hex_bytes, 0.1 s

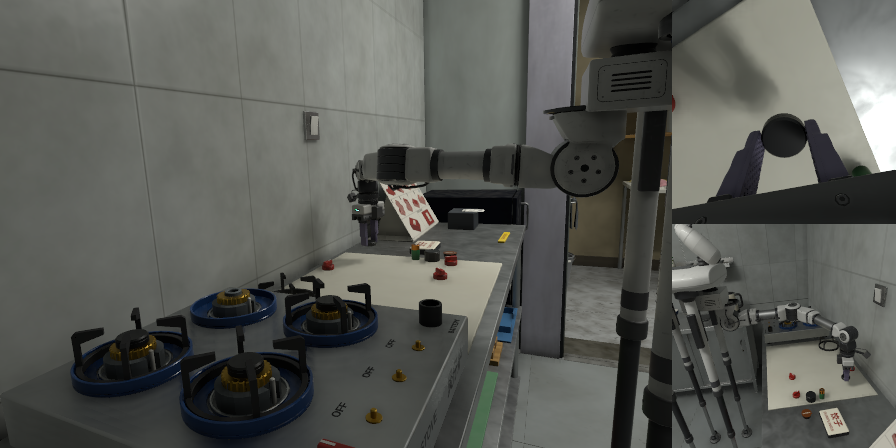R 91 297 1337, -1 100 1, 66 0 75, 40. Base. Camera 372, -1 18 98, 100 5 0

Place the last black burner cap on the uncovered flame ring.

79C6F179C80C7FF8C8B82800800800
